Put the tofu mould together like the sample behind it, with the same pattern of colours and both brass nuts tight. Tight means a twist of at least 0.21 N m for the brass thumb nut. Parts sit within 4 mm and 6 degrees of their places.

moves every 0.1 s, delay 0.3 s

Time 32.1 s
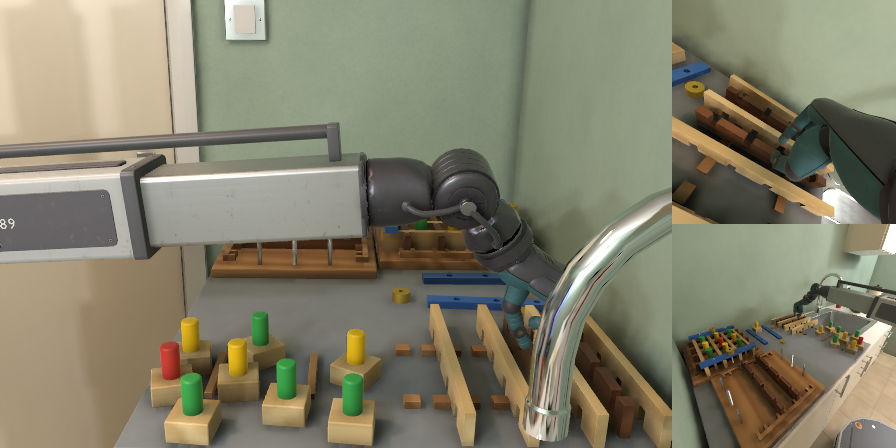C517 R566591422501599515600499499003t515531622i516563622m506536587r491532578l482532570e513544413

R503511500
R503513500
R501512500
R500509500
R500506500
R501503500
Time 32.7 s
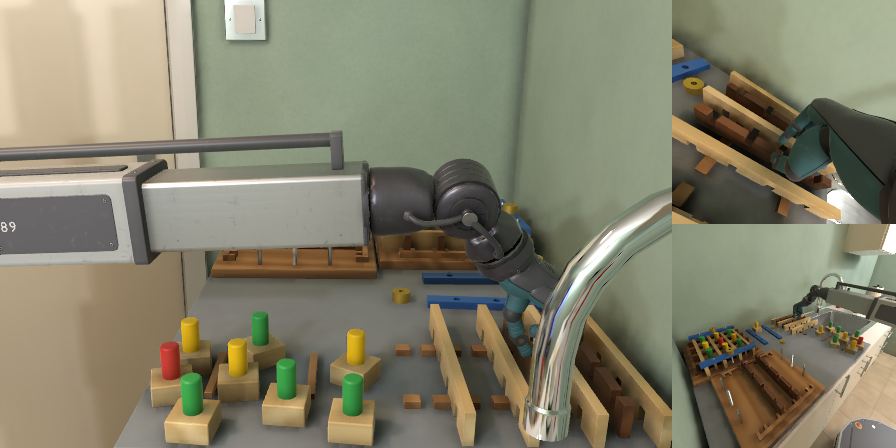C517 R567594422501599515600499499003t515531622i516563622m506536587r491532578l482532570e514547414

hold
hold
hold
Rt500502500i499504501
R500500500t500505500i500501500
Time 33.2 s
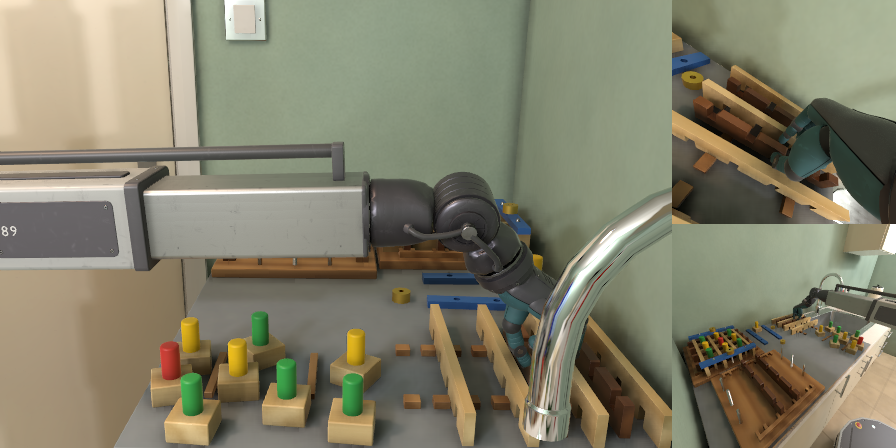C517 R567597422501599515600499499004t515531622i516563622m506536587r491532578l482532570e514549414

Ri500497499
R500500500t500505500i501493499
R500500500t500503499i500499500m500500499l501500500
Rt501507497i501496500m500499496r500499496l501500497
Rt501512495i501491498m500498496l502499496
Ri501489497m500498496r500499496
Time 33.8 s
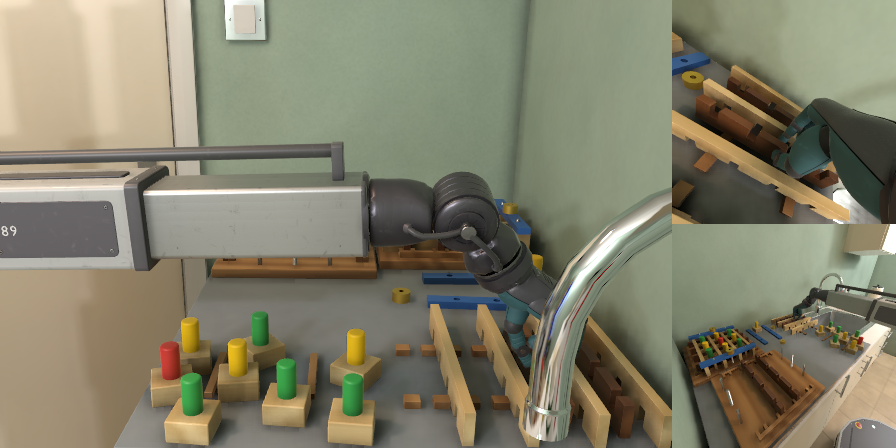C517 R567597422501599515600499499000t515536622i516562622m506536587r491532578l482532570e513549414

Rt501514495i502486496m500498496r500499496l502500496
Rt501515495m500498496r500499496l501499496
R500500500m500499496r500499496l501499496
Rm501499496r500499496l501499496
Rm501499496r500499496l501500497
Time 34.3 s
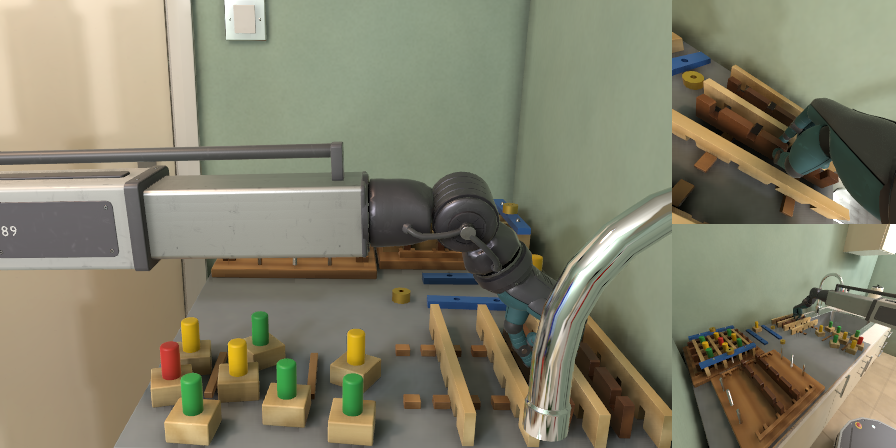C517 R567597422501599515600499499000t515538621i516560622m506534582r492530574l483531565e513549414

Rm500499496r500499496l501500497
Rm500499496r500499496
Rt501513495i502487497m500499496r500500496l500501498
Rt501512495i502488497m500500496
R501499500t501511496i502489497r500500497
R501495500m500501498r500500497
